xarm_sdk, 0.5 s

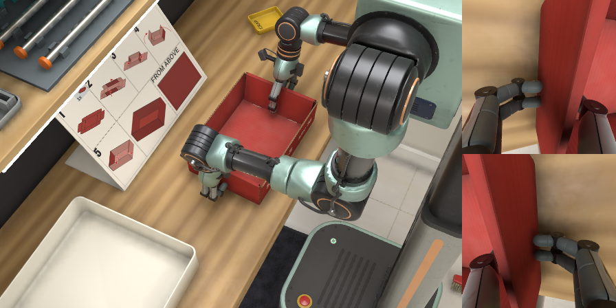R 378 -166 20, 2 22 -97, -4 -97 -22, 23, tips 0 -39 148, 12 1 127, -12 1 127. L 392 138 20, -1 -22 -98, -5 -97 22, 23, tips 0 36 147, 12 -4 126, -12 -4 126. Base. Camera -25 732 1202, 31 -48 -82, -88 -47 -5
right.set_servo_cartesian([377.8, -166.4, 20.4, -167.1, -0.3, -2.7])
right.set_gripper_position(156)
right.move_thumb(0.0, -39.3, 148.0)
right.move_index(11.5, 0.9, 127.5)
right.move_middle(-11.5, 0.9, 127.5)
left.set_servo_cartesian([392.2, 137.9, 19.6, 167.2, -0.2, -3.0])
left.set_gripper_position(156)
left.move_thumb(0.0, 36.4, 147.4)
left.move_index(11.5, -3.9, 126.4)
left.move_middle(-11.5, -3.7, 125.9)
base.move(0.0, 0.0, 0.0)

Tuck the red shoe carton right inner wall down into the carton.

right.set_servo_cartesian([376.2, -155.8, 15.8, -166.9, 0.2, -2.8])
right.set_gripper_position(56)
right.move_thumb(0.0, -34.3, 147.9)
right.move_index(11.5, -8.0, 124.1)
right.move_middle(-11.5, -7.3, 123.3)
left.set_servo_cartesian([390.7, 127.5, 16.1, 166.8, 0.1, -3.0])
left.set_gripper_position(110)
left.move_thumb(0.0, 45.0, 144.4)
left.move_index(11.5, 2.8, 124.0)
left.move_middle(-11.5, 2.5, 124.5)
base.move(0.1, 0.0, 0.0)
